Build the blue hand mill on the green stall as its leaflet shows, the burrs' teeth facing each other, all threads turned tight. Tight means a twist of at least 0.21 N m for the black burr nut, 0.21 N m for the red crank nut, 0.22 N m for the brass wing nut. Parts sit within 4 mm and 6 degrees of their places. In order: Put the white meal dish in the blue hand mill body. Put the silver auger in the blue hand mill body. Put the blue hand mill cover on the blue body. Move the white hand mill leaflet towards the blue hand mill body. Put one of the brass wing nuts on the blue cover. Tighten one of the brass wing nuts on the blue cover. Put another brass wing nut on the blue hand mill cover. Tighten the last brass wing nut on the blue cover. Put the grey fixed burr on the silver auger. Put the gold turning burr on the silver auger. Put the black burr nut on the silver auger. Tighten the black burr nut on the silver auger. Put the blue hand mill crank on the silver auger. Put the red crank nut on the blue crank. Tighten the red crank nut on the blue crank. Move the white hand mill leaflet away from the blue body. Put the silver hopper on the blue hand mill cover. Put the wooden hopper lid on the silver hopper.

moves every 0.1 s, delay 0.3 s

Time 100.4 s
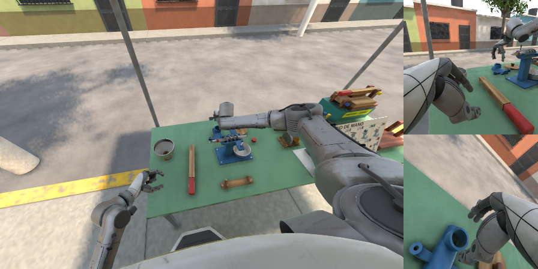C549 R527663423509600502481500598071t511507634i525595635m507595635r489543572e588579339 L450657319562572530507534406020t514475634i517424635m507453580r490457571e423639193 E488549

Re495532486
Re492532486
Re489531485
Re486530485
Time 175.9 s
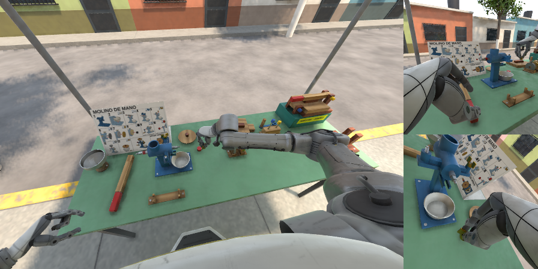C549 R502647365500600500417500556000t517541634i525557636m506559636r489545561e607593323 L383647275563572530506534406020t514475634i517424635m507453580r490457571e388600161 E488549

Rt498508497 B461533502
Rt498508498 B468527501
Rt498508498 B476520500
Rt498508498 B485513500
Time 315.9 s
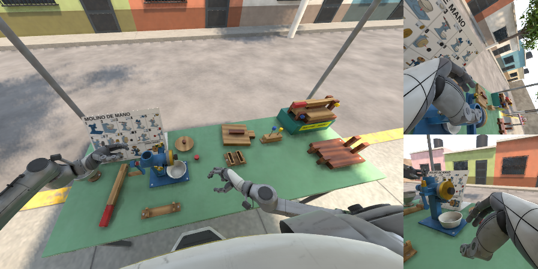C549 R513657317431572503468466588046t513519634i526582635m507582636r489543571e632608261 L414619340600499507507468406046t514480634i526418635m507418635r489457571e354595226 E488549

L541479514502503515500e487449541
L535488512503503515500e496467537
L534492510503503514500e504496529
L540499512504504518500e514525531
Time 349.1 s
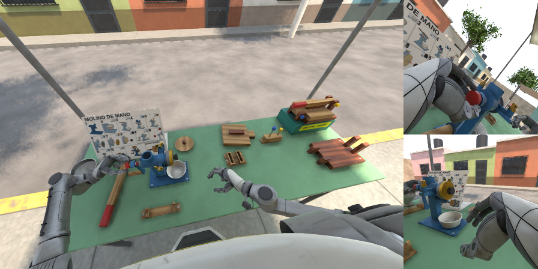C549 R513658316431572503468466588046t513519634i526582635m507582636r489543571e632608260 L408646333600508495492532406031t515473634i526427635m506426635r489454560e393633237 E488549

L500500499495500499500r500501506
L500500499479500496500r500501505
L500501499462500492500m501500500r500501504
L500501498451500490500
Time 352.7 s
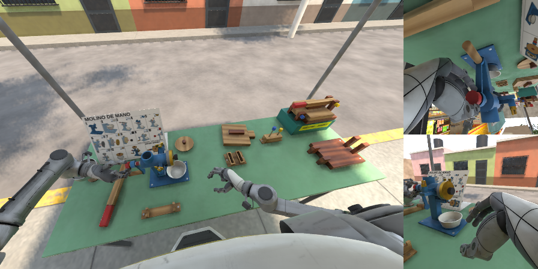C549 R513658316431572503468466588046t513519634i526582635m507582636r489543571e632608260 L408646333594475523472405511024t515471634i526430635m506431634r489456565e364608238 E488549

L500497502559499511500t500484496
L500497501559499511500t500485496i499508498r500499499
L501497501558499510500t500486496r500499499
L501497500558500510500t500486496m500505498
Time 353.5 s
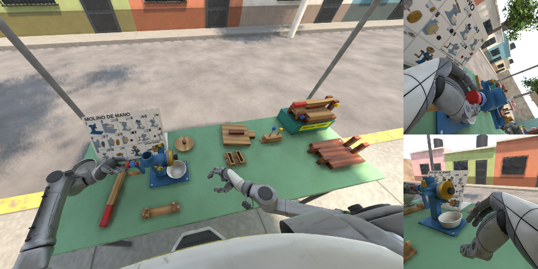C549 R513658316431572503468466588046t513519634i526582635m507582636r489543571e632608260 L408646333600500494494499400025t515470634i525428635m506430634r489454560e388631232 E488549

Lt500484496
L500499499501501500500t500484496
Lt500485496
Lt499486496i499508498
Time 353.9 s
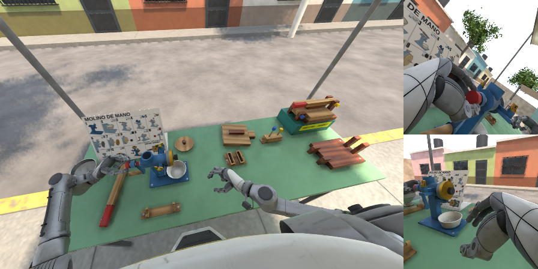C549 R513658316431572503468466588046t513519634i526582635m507582636r489543571e632608260 L408646333600508495493533406024t515470634i526429635m506430634r489454560e393633237 E488549

Lt500491498i499505499m500504499
Lt500498500i500501500m500501500
Lt500501500i500499500m500499500
hold
Li500499500m500499500
Lt500501500i500499500m500499500
Lt499503500i500496500m500496500
Lt499505500i500494500m500493500r500502504
Li500496500r500503507
Lt500502500m500497501r500503507
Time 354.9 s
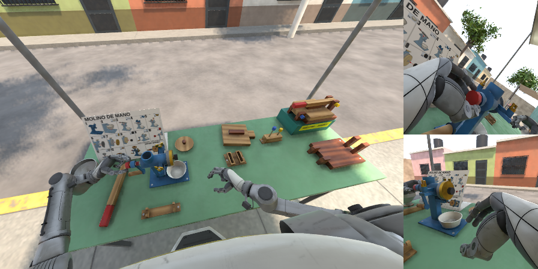C549 R513658316431572503468466588046t513519634i526582635m507582636r489543571e632608260 L408646333600508495492533406029t515473634i526426636m506428635r489454560e393633238 E488549

L501499499495500499500r500501506
L500500499479500496500r500500504
L500501499462500493500r500499503
L500501498450500490500
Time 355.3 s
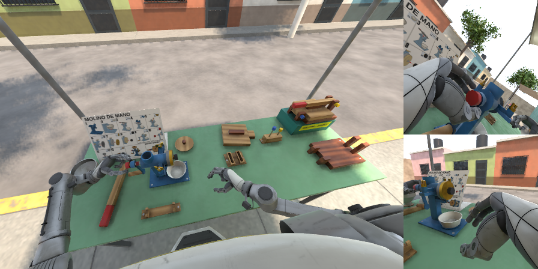C549 R513658316431572503468466588046t513519634i526582635m507582636r489543571e632608260 L408646333600508495492532406039t514477634i526422636m506422635r489457567e393633237 E488549

L500501498444499489500r500500501
L501502498442499489500e463472489
L501502498442500489500
L500501497442500489500
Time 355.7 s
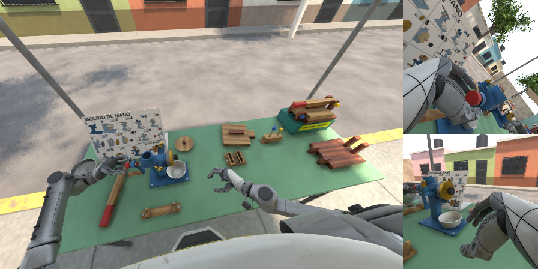C549 R513658316431572503468466588046t513519634i526582635m507582636r489543571e632609260 L408646333599490495491465407039t514477634i526422636m506422635r489456571e383627230 E488549

L500500497442500489500
L501499497442500490500
L501499497442501490500
L500498497442501489500
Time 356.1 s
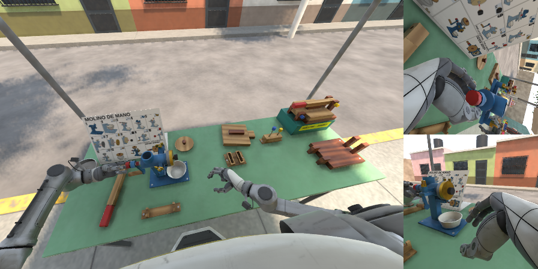C549 R513658317431572503468466588046t513519634i526582635m507582636r489543571e632609260 L408646333597475508482413454039t514477634i526422636m506422635r489457571e369615231 E488549

L500498497444501489500
L501497498452501491500
L501497499464501493500
L501497499481501496500
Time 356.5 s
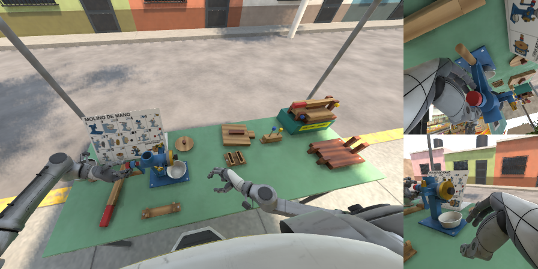C549 R513658316431572503468466588046t513519634i526582635m507582636r489543571e632609260 L408646333592476531466412534039t514477634i526422636m506422635r489457571e362605243 E488549

L501498499494501499500
hold
hold
hold
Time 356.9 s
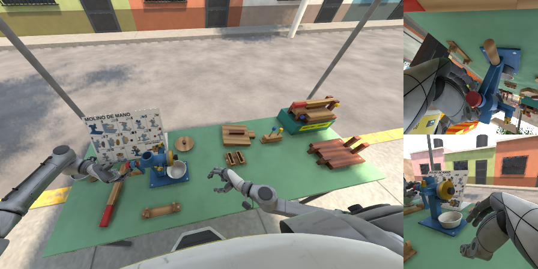C549 R513658316431572503468466588046t513519634i526582635m507582636r489543571e632609259 L408646332591484539460438567039t514477634i526422636m506422635r489457571e362603249 E488549

Li500502500m500501500
Lt501496500i500505500m500504500
Lt501495500i500506500m500505500
Li500506500m500505500
Lt501496500i500504500m500505500
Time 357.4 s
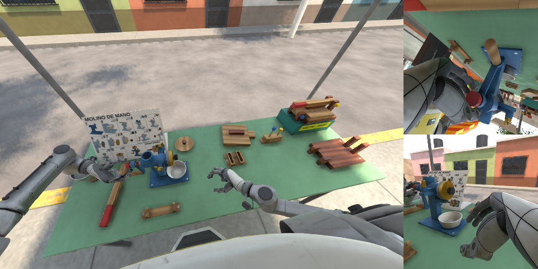C549 R513658316431572503468466588046t513519634i526582635m507582636r489543571e632609259 L408646333591484539460438568036t514476634i526424636m506423635r489457571e362603249 E488549

Lt500496499i499502499m500502499
Lt501487497i499506498m500505498r500500497
Lt502478494i498510497m500509496
L501499499501500500500t502478493i499511497m500509496r500500497
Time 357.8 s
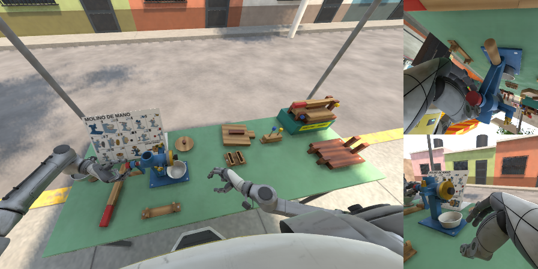C549 R513658316431572503468466588046t513519634i526582635m507582636r489543571e632609259 L408646333591484539460438567028t515473634i526429636m506428636r489457571e362603249 E488549

L501500499513500502500t502478493i499512497m500511496r500500497
L500500500530500506500t501479494i499511497m500510497r500500497
L500501500545500509500t501480494r500500497
L500500501553500510500t501481495i498509498m500508498r500499497
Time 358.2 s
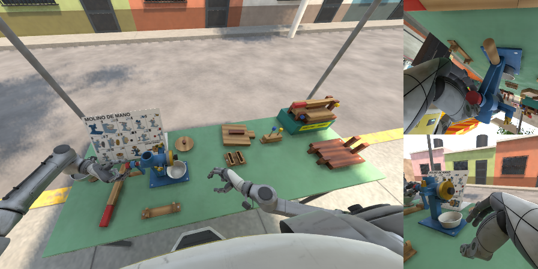C549 R513658316431572503468466588046t513519634i526582635m507582636r489543571e632609259 L408646333591483538461436566024t515470634i526430635m506429634r489457568e362603248 E488549

L500500501557499511500t501483495i498508498m500507497r500499497
L500499502559499511500t501485496i498507498r500499497
L501498501559499511500t500487497i499506498m500506498
L501498501558499511500t500488497m500505498r500499498
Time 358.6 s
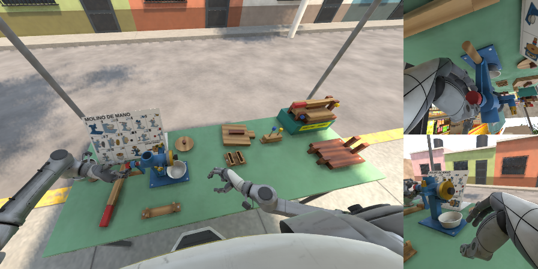C549 R513658316431572503468466588046t513519634i526582635m507582636r489543571e632609259 L408646333595474520473404501024t515471634i526430635m507429635r489456563e365609237 E488549

L501497501559499511500t500488497
L501497501559499510500t500488497r500498499
L501497500559500510500t500488497m500506498
L501497499558500510500t500487497i499507498m500507498
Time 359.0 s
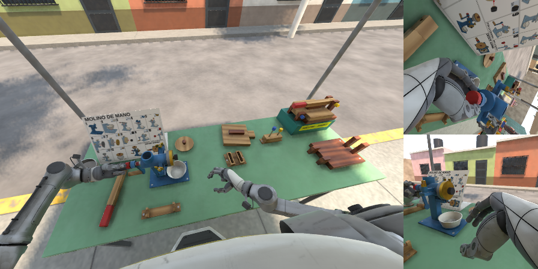C549 R513658316431572503468466588046t513519634i526582635m507582636r489543571e632609260 L408646333598481502487426434025t515471634i526430635m507429635r489455561e376621229 E488549

L501497499552500509500t500487497
L501497499544500508500t500487497
L501498499529500505500t500487497
L501499499512500502500t500487497
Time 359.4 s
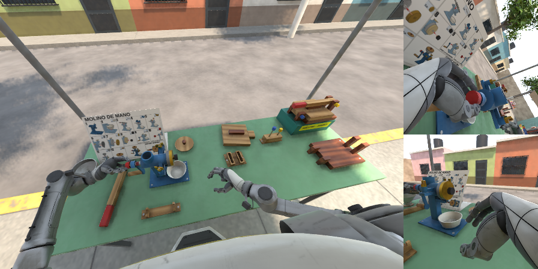C549 R513658316431572503468466588046t513519634i526582635m507582636r489543571e632609260 L408646333600500493493499400025t515471634i526430635m507429635r489453560e389632233 E488549

Lt500487497
Lt500487497m499506498
Rt500499500i500501500m500501500 Lt500489497i499506499
R495497504t499496500i500505500m500504500 Lt500495499i499503499m500503499
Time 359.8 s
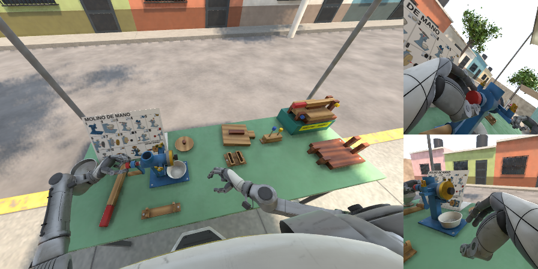C549 R513658316431572503468466588046t513519634i526582635m507582636r489543571e632609260 L408646333600509495493532406025t515471634i526430635m507429635r489453560e393633237 E488549

R487495511499500501500t499492500i500508500m500508500 Lt500501500i500500499m501500500
R478492520497500503500t498490500i500510500m500510500 Li500499500m501499500
R470490526494501506500t498489500i500511500m500511500e483508544 Lt500501500
R465488530491501510500t498489500i500511500m500511500e477512541 Li500499500m500499500
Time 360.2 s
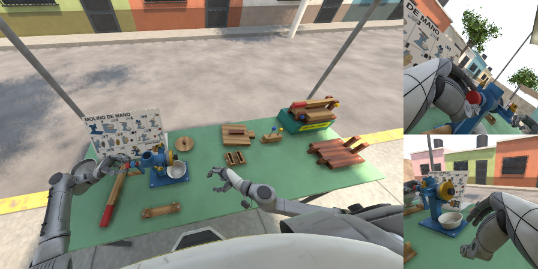C549 R510657319430572502468466589054t513516634i526586635m507586636r489543571e631609265 L408646334600508495493532406026t515471634i526429635m507428635r489453560e393633237 E488549

R464487533488501513500t498489500i500511500m500511500e473516533 Lt500502500i500498500m500498500
R464487533485501516500t499492500i500508500m500508500e469522521 L500499498501500500500t499505500i500494500m500494500r500501502
R465488532482502518500 Lt499505500r500502505
R467490531481502520500 Lt500503500r500503507
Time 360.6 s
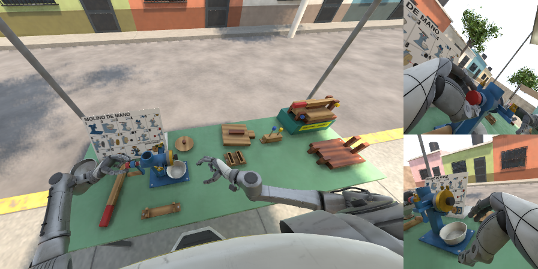C549 R496652331421561494473474593082t511502634i526600636m507600636r489543571e622614280 L408646333600508495492532406030t515473634i526428635m507427635r489453560e393633237 E488549

R470491528481502520500 L500499499499500500500i499499500r500502507
R473494518485502515500 L500500500487500497500r500501505
R474496508492502509500 L501500500470500494500r500500503
R476498500497502504500 L501501499456500491500t500499500r500500502
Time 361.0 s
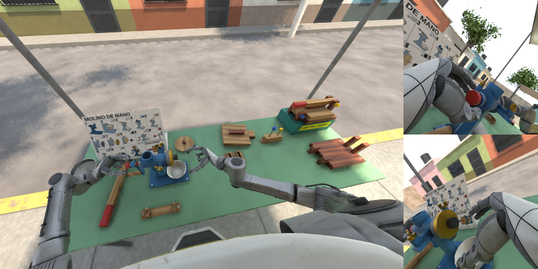C549 R481647343408534482479494598091t510497634i526605636m507604636r489543571e606625284 L408646333600508495493532406039t514477634i526422635m507421635r489456567e393633237 E488549

R479498496499501501500 L501501497447500490500
R487499496 L501501498443500489500e463474487
L501502498442500489500
L501501498442500490500
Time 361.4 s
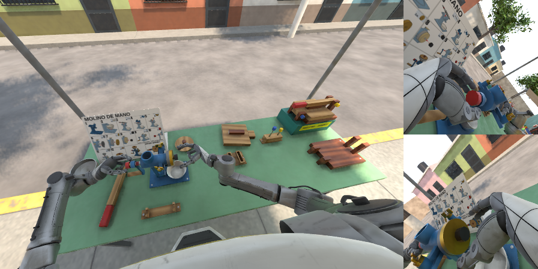C549 R470645345405524481480500598091t510497634i526605636m507604636r489543571e597630285 L408646333600492494492476403039t514477634i525422635m507421635r489457571e385629230 E488549

L501500497441500490500
L501499497442500490500
L501500497442500489500
L501499497442500489500
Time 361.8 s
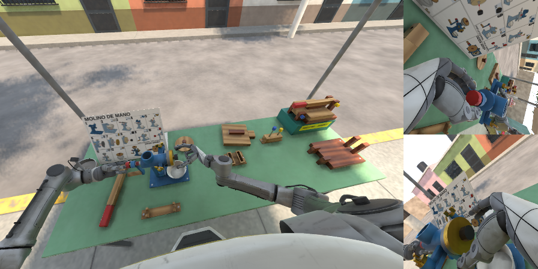C549 R469645345405525481481500598091t510497634i526605636m507604636r489543571e596630286 L408646333596475511480409464038t514476634i525422635m507421635r489457571e370616230 E488549

L501498497442501489500
L501497497448501490500
L502496498456501492500
R501499499 L502496499472501495500
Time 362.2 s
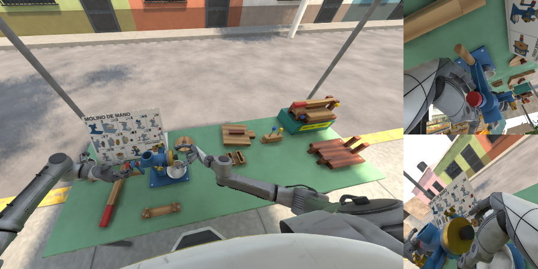C549 R469645345405525481481500598091t510497634i526605636m507604636r489543571e596630286 L408646332592476531466412534038t514476634i525422635m507421635r489457571e363606241 E488549

L501497500489501498500
hold
hold
hold
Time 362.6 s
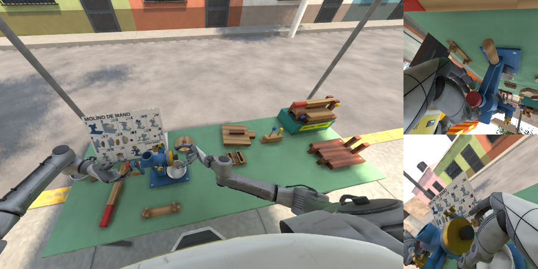C549 R469645345405525481481500598091t510497634i526605636m507604636r489543571e596630286 L408646332591484539460438567038t514476634i525422635m507421635r489457571e362602248 E488549

hold
hold
R502499500 L502498499
hold
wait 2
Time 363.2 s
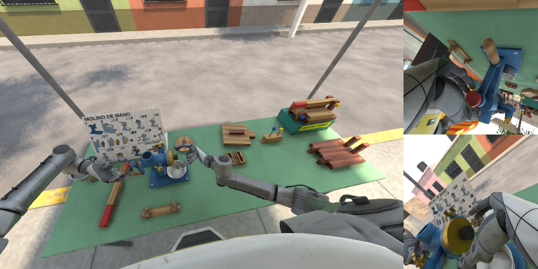C549 R469645345405525481481500598091t510497634i526605636m507604636r489543571e596630286 L408646332591484539460438567038t514476634i525422635m507421635r489457571e362602248 E488549

Lt500498500i500502500m500502500
Lt501495500i500504500m500505500
Li500504500
Lt501496500i500504500m500505500
Lt500501500i500504500m500505500
Lt500498500i500501500m500501500
Lt501485497i499505499m499505498r500500498
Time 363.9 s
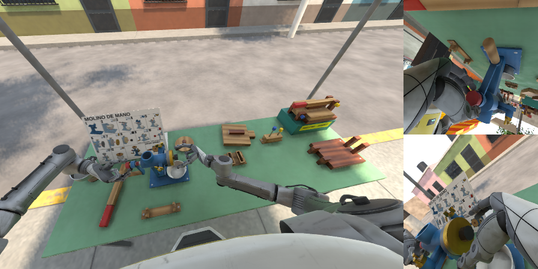C549 R469645345405525481481500598091t510497634i526605636m507604636r489543571e596630286 L408646332591484539460438567030t515473634i525427635m507427635r489457571e362602248 E488549

Lt502476493i499509497m499508496r500500497
L501499500505500501500t501481495i499508498m499507497r500500497
L501500500521500504500t502480494i499510497m500508497r500500497
L501501500538500507500t501479494i499511497m500509498r500500497
L501501501550500510500t501480494m500508498r500500497
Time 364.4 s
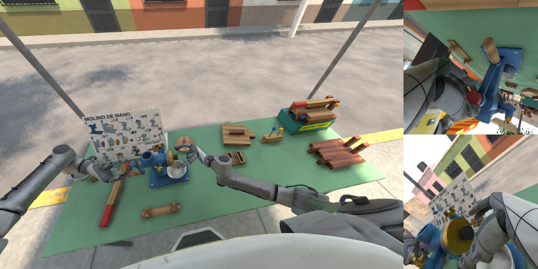C549 R469645345405525481481500598091t510497634i526605636m507604636r489543571e596630286 L408646333591483538461436566025t515470634i525428635m506430634r489456568e362602248 E488549

L501501502556499511500t501480494r500499497
L501500502558499511500t501481495i499509498m500506498r500499497
R501500500 L500499503558499511500t501483495i499508498m500505498r500499497
L501498503558499511500t501484495m500504498r500499497
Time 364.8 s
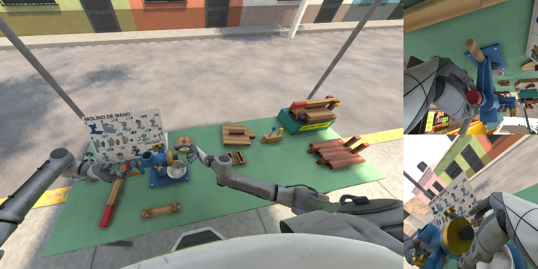C549 R469645345405525481481500598091t510497634i526605636m507604636r489543571e596630286 L408646333594475525470407520024t515470634i526429635m506431635r489456565e364608238 E488549

L501497502558499511500t500485496i499507498
L501497501558499510500t500486497m500504499r500499499
L501496501558500510500t500486496i499508498m500505499r500499499
L501496500558500511500t500486496
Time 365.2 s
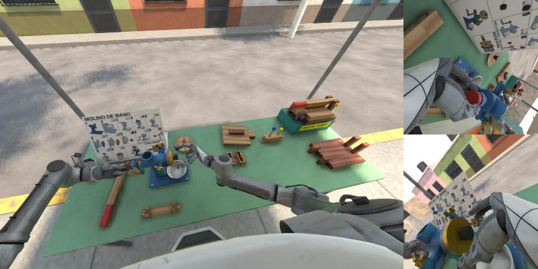C549 R469645345405525481481500598091t510497634i526605636m507604636r489543571e596630286 L408646333598479504485420441025t515470634i526428635m506430634r489455561e374620229 E488549

L502496500556500511500t500486496
L502497499549500509500t500487496
L502497499537500506500t500487496
L502497499520501503500t500487496
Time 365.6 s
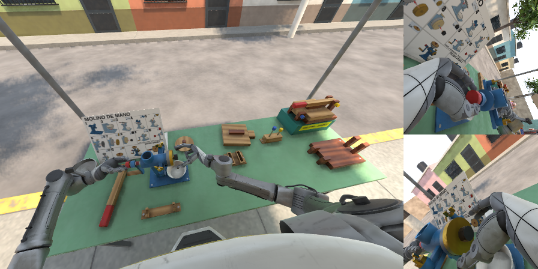C549 R469645345405525481481500598091t510497634i526605636m507604636r489543571e596630286 L408646333600500494494499400025t515470634i526428635m506430635r489454560e388631231 E488549

L501498499507501501500t500485496
L501498499t500484496
Lt500483495
Lt500484496
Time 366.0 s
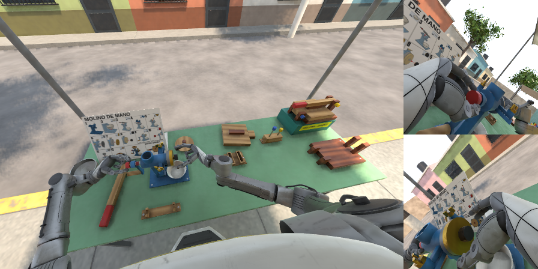C549 R469646345405525481481500598091t510497634i526605636m507604636r489543571e596630286 L408646333600508495493532406025t515471634i525429635m506430635r489454560e393633236 E488549

R500499499 Lt500488497i499506499m500504499
R494499498500500501500 Lt500496499i500502499m500501499
R488499496 Lt500501500i500499500m500499500
R486499495
R487499496 Li500499500m500499500
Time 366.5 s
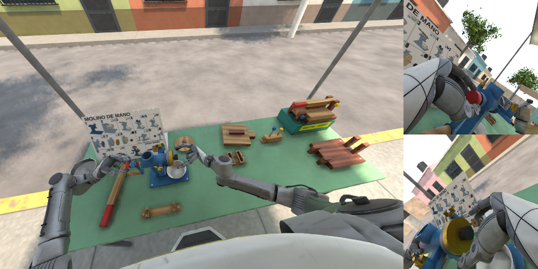C549 R469645345405525481481500598091t510497634i526605636m507604636r489543571e595631286 L408646333600508495493533406025t515471634i525428635m506430635r489454560e393633236 E488549

R492499498 Lt500501500i500499500m500499500
Lt500502500i500497500m500497500
R501499499 Lt499505500i500495500m500493500r500501503
Lt499504500m500492500r500502506
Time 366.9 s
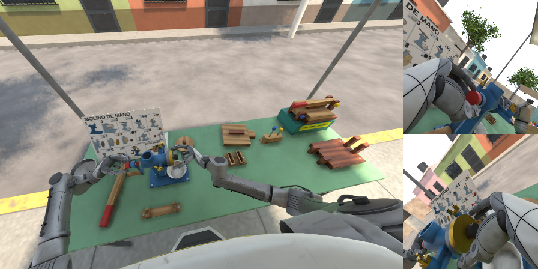C549 R462645344405524481481500598091t510497634i526605636m507604636r489543571e591632286 L408646333600508495493533406029t515473634i526427635m506428635r489454560e393633237 E488549

Lt500502500i500498500m500496500r500502508
L501499499497500500500r500502507
L501500499484500497500r500501505
L502500499469500494500
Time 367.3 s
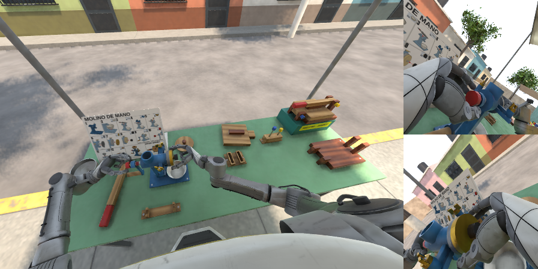C549 R462645344405524481481500598091t510497634i526605636m507604636r489543571e591632287 L408645333600508495492533406039t514477634i526422635m506421635r489455564e393633237 E488549

L502501499458500491500
L501501499452500490500r500500501
L501502499449500491500
L501501498448500491500e465473494
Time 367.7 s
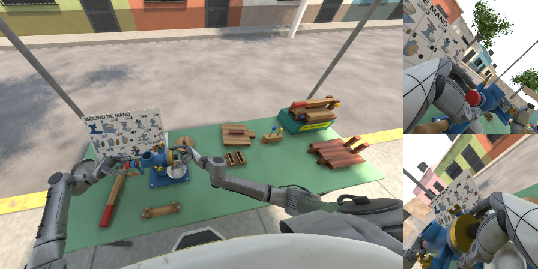C549 R462645344405524481481500598091t510497634i526605636m507604636r489543571e591632287 L409645333600497493493494400038t514477634i526422635m506422635r489457571e388631231 E488549

L501501498448499491500
L501500497448499490500
L501500497448500490500
L501499497450500491500
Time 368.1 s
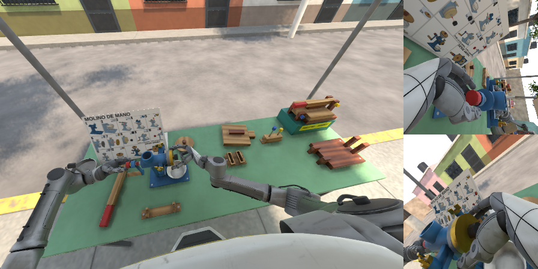C549 R462645344405524481481500598091t510497634i526605636m507604636r489543571e591632287 L409646333598482500488435425038t514477634i526422635m506422635r489457571e375620228 E488549

L501499498456500492500
L501498498465501494500
L501498498479501497500
hold
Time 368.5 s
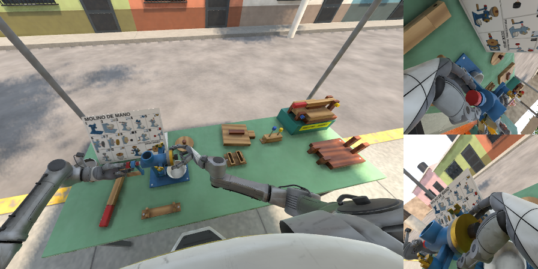C549 R462645344405524481481500598091t510497634i526605636m507604636r489543571e591632287 L409646333594473520474404494038t514477634i526422635m506422635r489457571e365610234 E488549

hold
hold
Rt500501500i500499500m500499500 Lt500499500i500501500
Rt501505500i500495500m500496500 Lt501495500i500504500m501504500
